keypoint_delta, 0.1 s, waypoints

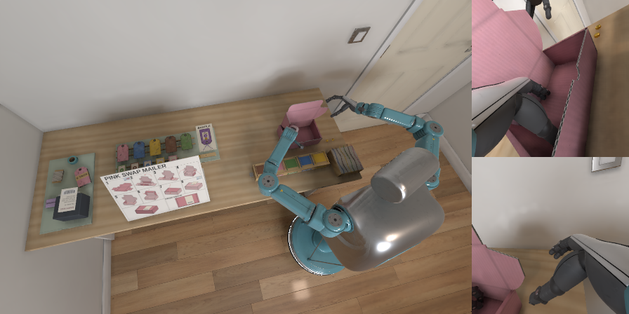R 574 1022 781, -77 64 -3, -11 -9 99, 86, tips 15 -4 125, 21 97 125, 4 97 125. L 351 1136 642, 0 100 3, -46 3 -89, 96, tips 15 13 123, 21 -106 124, 4 -105 125. Base. Camera 1151, 2 91 41, 100 -2 0

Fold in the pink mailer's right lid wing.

R497500508499499505500500496t500500500i500500500m500500500 L500514503501495493496504486t501498501i500500500m499496502 B500500500
